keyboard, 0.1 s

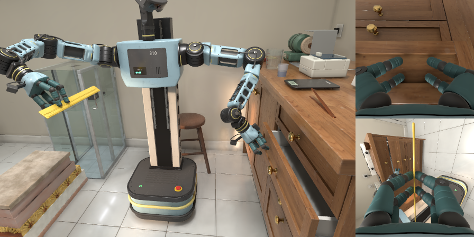R -405 222 700, 75 64 -15, -63 77 12, 0, tips 19 -7 130, 19 6 131, -19 6 131, -19 -7 131. L 354 516 831, 68 73 -9, 15 -1 99, 39, tips 19 28 112, 19 -28 112, -19 -28 112, -19 28 112. Camera 553, -2 39 92, 100 5 0

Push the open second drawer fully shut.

L> d9 s2
